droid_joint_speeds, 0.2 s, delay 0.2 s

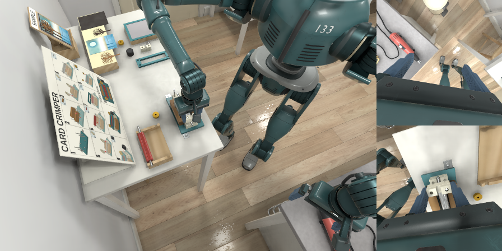R joints 101 41 -115 112 -89 71 9, 414 -163 82, 0 0 -100, 86 -50 0, 50. L joints 98 53 -91 91 -85 96 -142, 498 299 202, 0 0 -100, 0 -100 0, 110. Torso joints 426. Base. Camera 761 78 832, -37 -27 -89, -61 79 1

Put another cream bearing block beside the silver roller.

[-0.04, -0.01, -0.02, -0.01, -0.05, -0.04, 0.01, 0.64, 0.00, 0.00, 0.00, 0.00, 0.00, 0.00, 0.00, 0.00, 0.000, 0.000, 0.000, 0.00]
